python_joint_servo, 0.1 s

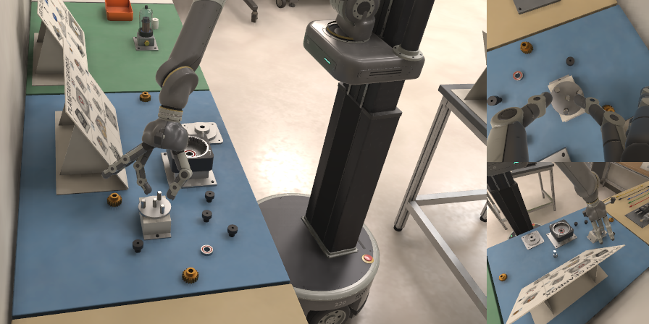R joints 5 64 35 84 -36 22 61, 726 296 115, 26 39 -88, 83 -55 0, 39, tips 0 -41 176, 30 125 157, 0 21 178, -30 125 157. Torso joints 884. Base. Camera 1038 1364 1044, -37 -72 -59, -92 37 12
arm.servo_j([0.092, 1.117, 0.604, 1.466, -0.630, 0.392, 1.069])
arm.gripper.move(0.039)
arm.move_thumb(0.000, -0.041, 0.176)
arm.move_index(0.030, 0.125, 0.157)
arm.move_middle(0.000, 0.021, 0.178)
arm.move_ring(-0.030, 0.125, 0.157)
torso.move(0.884)
base.move(0.000, 0.000, 0.000)

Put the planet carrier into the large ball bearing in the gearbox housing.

arm.servo_j([0.096, 1.120, 0.607, 1.470, -0.628, 0.384, 1.069])
arm.gripper.move(0.024)
arm.move_thumb(0.000, -0.028, 0.176)
arm.move_middle(0.000, 0.017, 0.178)
arm.move_ring(-0.030, 0.124, 0.157)
